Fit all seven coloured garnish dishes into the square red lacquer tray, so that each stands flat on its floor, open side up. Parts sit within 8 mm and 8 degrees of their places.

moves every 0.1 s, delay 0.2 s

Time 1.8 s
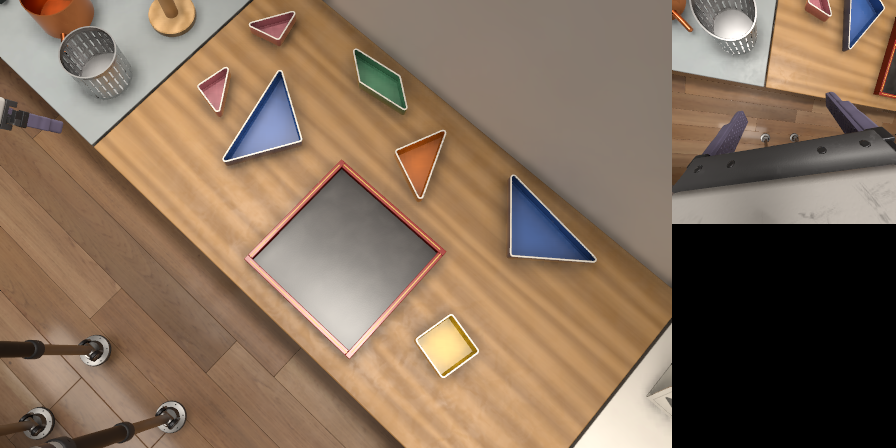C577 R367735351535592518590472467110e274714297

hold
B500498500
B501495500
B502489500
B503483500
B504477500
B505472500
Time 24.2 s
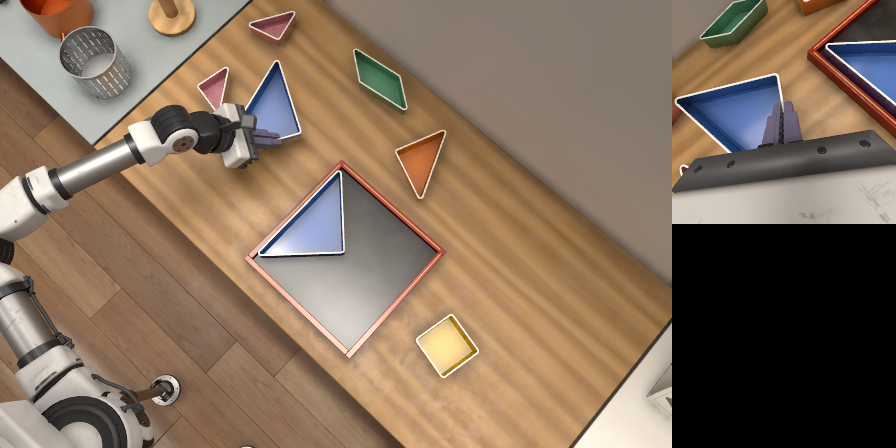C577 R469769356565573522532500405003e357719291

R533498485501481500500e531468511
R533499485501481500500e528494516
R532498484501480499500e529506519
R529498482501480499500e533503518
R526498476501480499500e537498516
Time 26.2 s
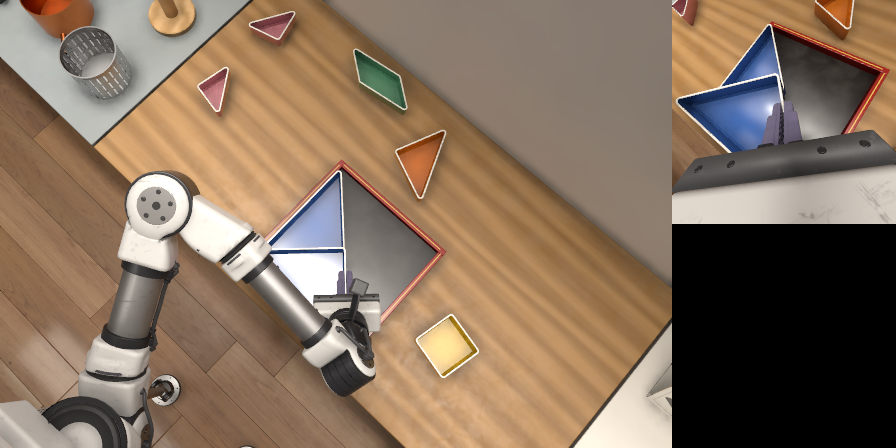C577 R502766288498572569600500503003e438699304

hold
R500501500
R500500500
R500500499500500501500
hold
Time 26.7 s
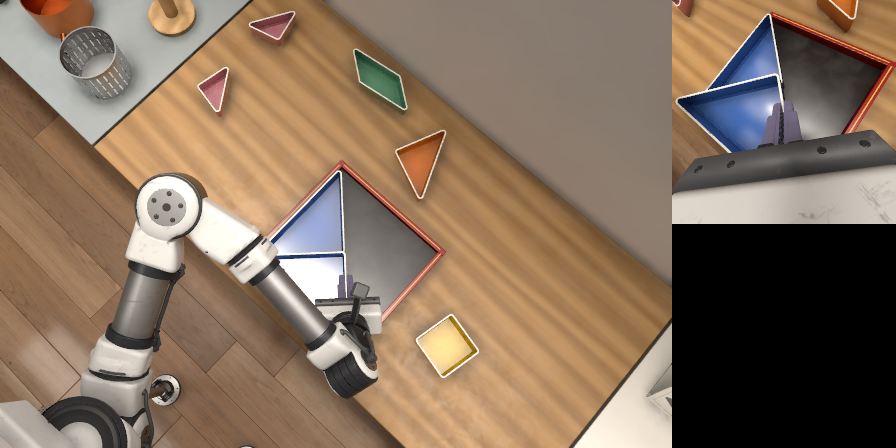C577 R502770287497572569600500504003e439700304

hold
hold
R499501501499500501500
R498503502498500502500
R499505502
R500505501
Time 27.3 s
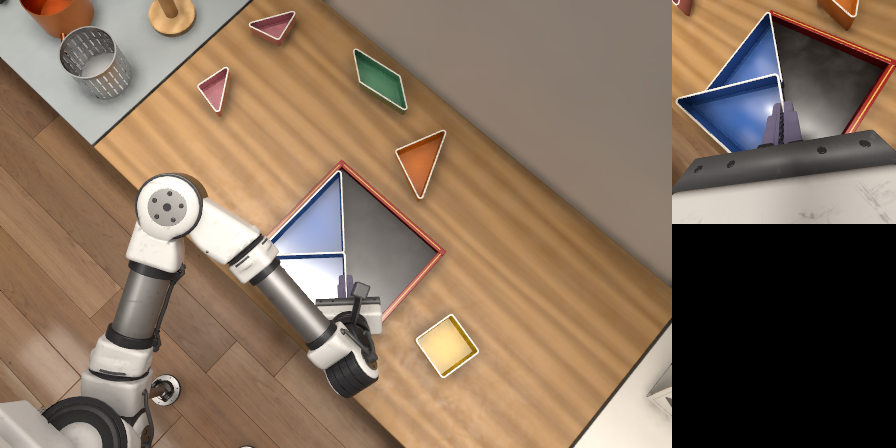C577 R502770287496573568600501504003e440701304

R500505500
R499505500
R499505499
R500505499
R500505500
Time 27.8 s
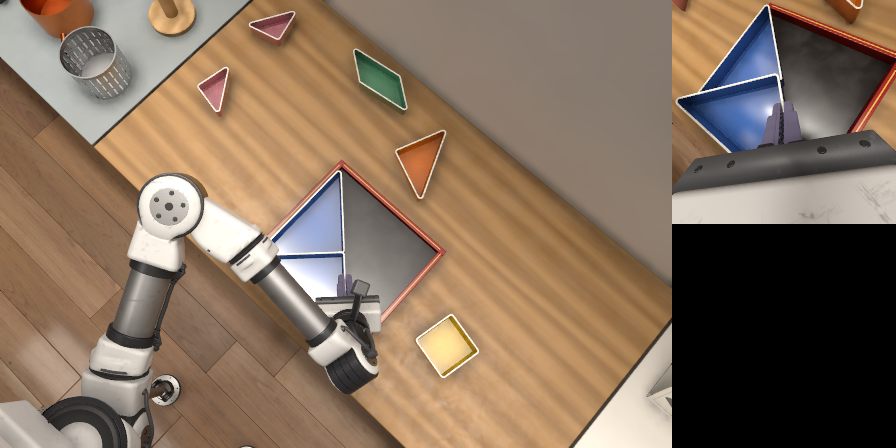C577 R502773288496574568600502504003e439702304

R500505500
R500506500e502497499
R500506500e503496498
R500505500e503496498
R500505499e504497498
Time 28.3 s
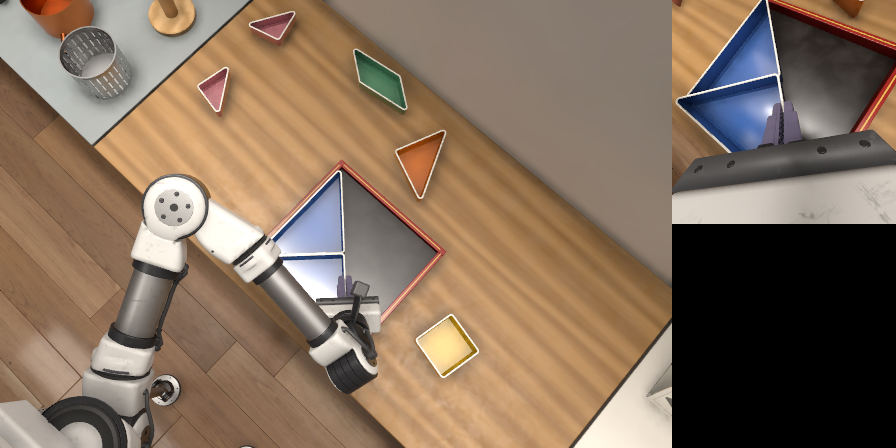C577 R502777288496573568600502504003e440703304

R500505499e504496498
R500505499e503496498
R500504500e503498498
R500504500
R500502500
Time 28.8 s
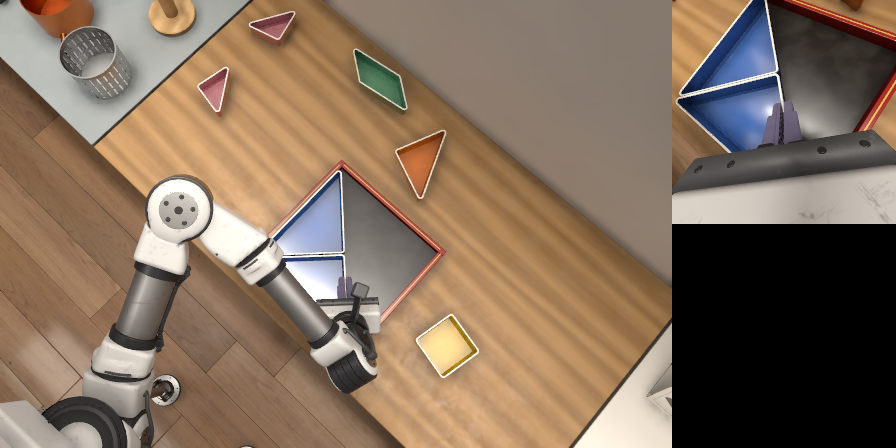C577 R502780287496573568600502504003e442701303

hold
hold
R500501500499500500511
hold
hold
hold
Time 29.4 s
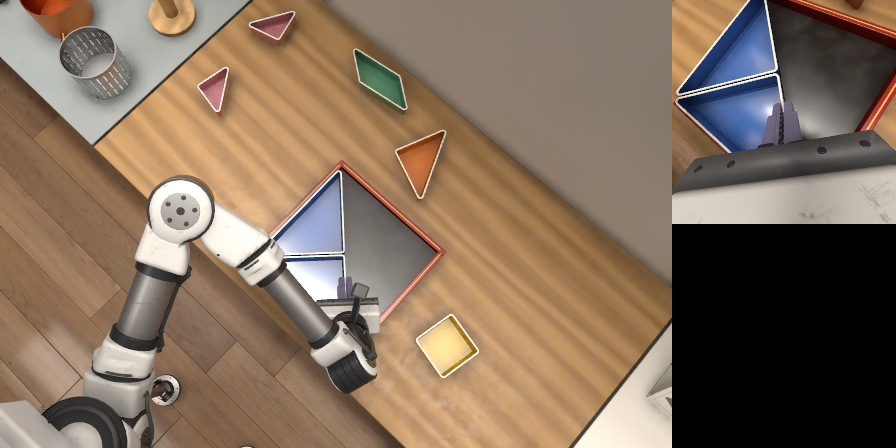C577 R502780287496573568600502504004e443702303

R500497500
R499490500
R501482502500499500500
R504474508500498500500
R510473518501496500503
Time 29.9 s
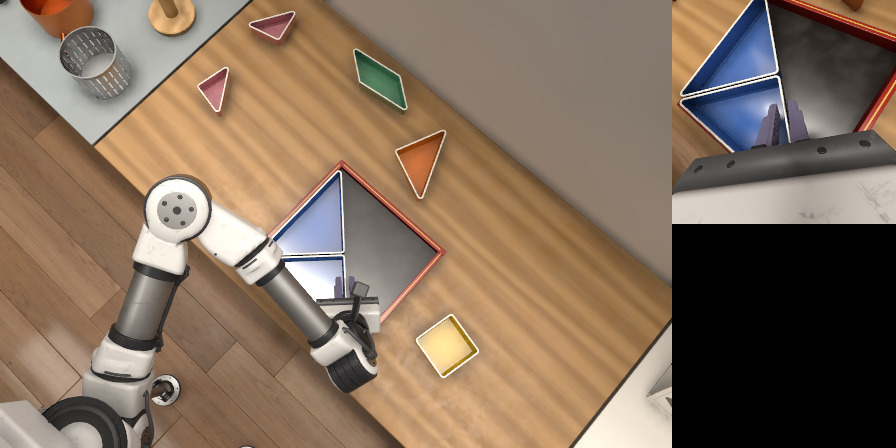C577 R502778288496574567600502504014e442701303

R518480532501494500500
R524489542501492500504
R526496546501491500500
R527499546501491500500
R528499546502491500500
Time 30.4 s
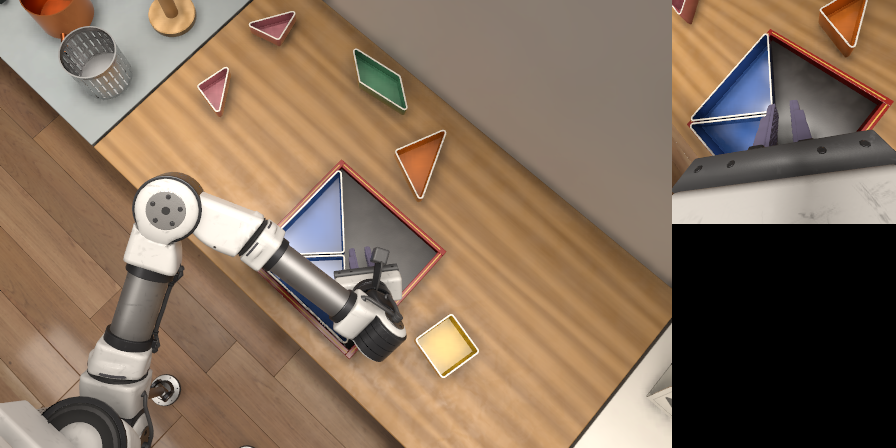C577 R510768302489573567599502514018e440697302

R527499547502491500504
R527500546501491500500
R526501546501491500500
R525504547502491500500
R522508545502493500500
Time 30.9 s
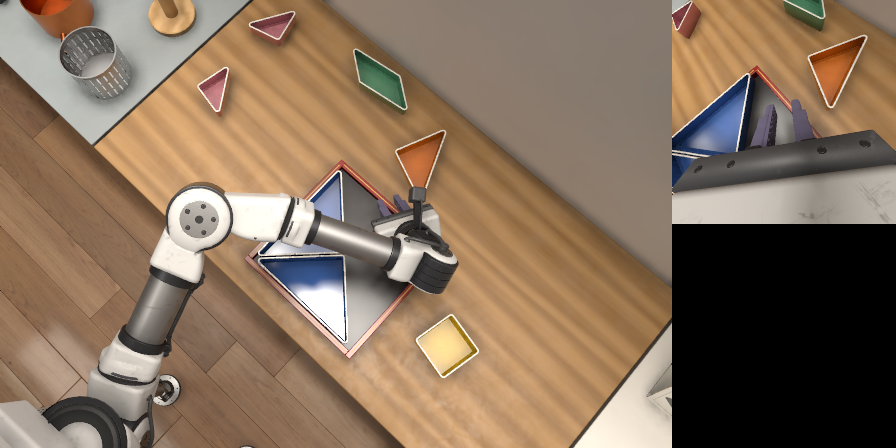C577 R524768327477572566595502531022e449702300

R515513537501495499500
R507515526501497499503
R502513516
R499510508501500500500
R500506504
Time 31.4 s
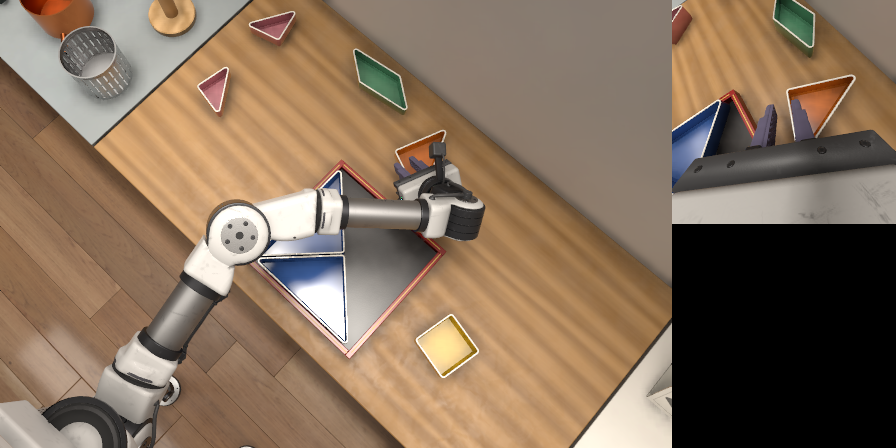C577 R531773346470571564591502541022e461711297

hold
R500501500
hold
hold
hold
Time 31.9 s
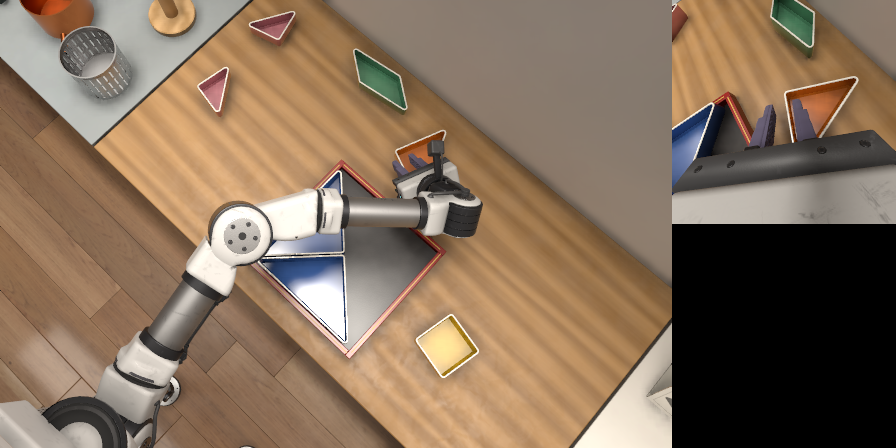C577 R531775347470570564591501541025e462713297

R500506501
R501513502501501500500
R501517502
R500517500
R500513500
R500509500
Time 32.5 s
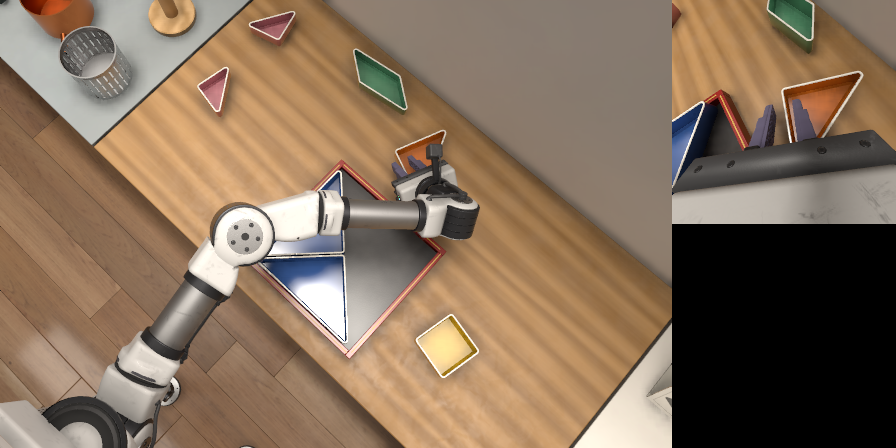C577 R531780348470570565591501540025e462715297

hold
hold
R500499500500500500475
hold
R500500500
hold
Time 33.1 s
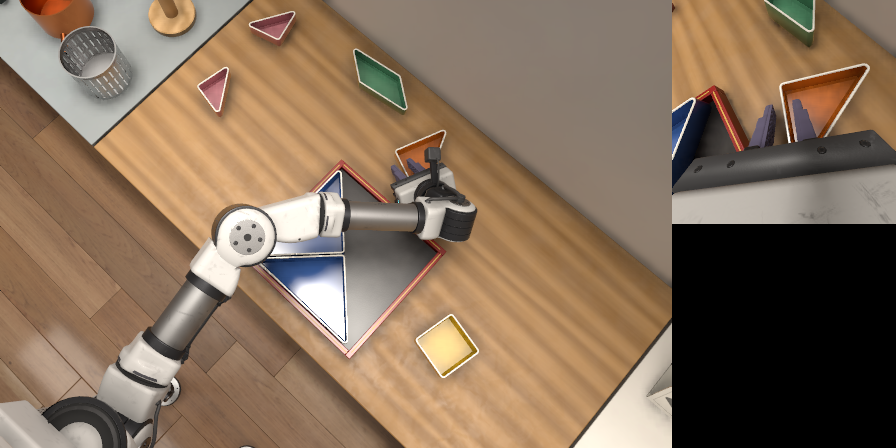C577 R531783348470570565592501540025e462718297

hold
hold
hold
hold
R500493500
R500484500
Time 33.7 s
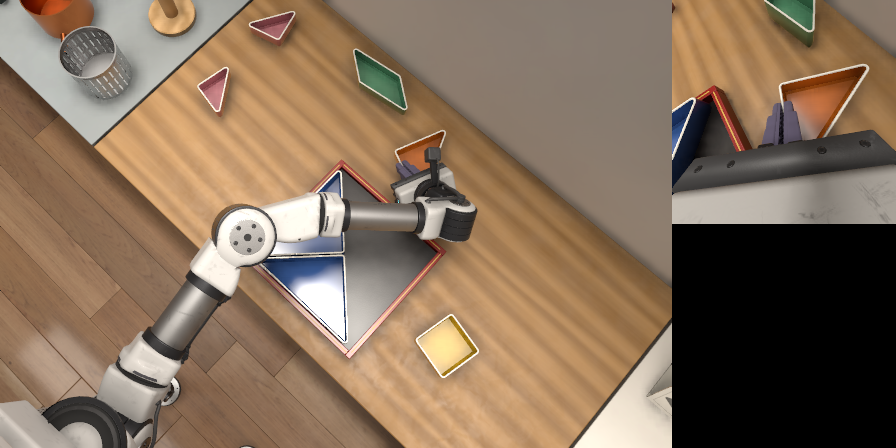C577 R531783348470570565591501540003e462718297

R500472500
R500464499500501499500
R502461496500509499500
R503464492500517500500
R504477490501524500500
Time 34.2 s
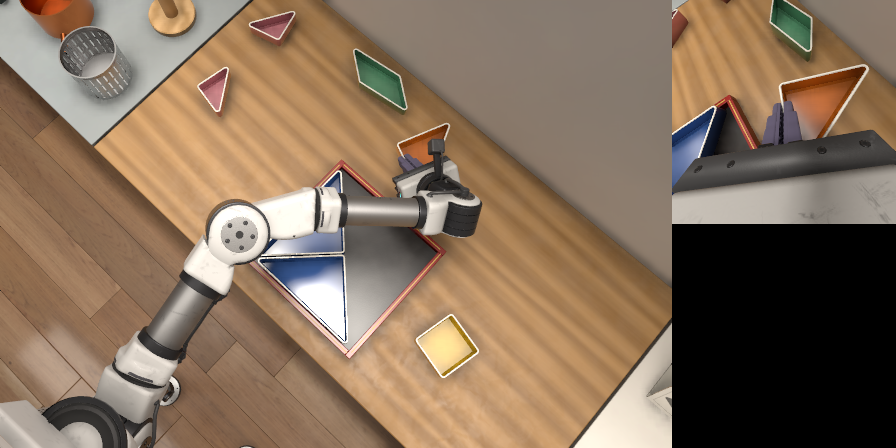C577 R531771348472570566592501539003e461712297

R504491489501527500500
R504499488500528500500
R505500487500529500500
R505500486500529500500
R504500486500529500500e463506513
